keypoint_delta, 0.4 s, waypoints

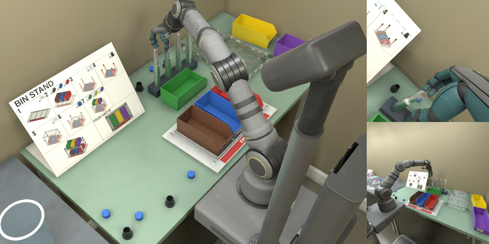R -77 892 1167, 2 100 -3, -74 3 67, 35, tips 12 16 104, 18 63 105, 4 63 105. Base. Camera 1146, 1 74 67, 100 -1 0

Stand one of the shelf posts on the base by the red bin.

R479502536486501498507498516t500500500i500500500m500500500 B500500500
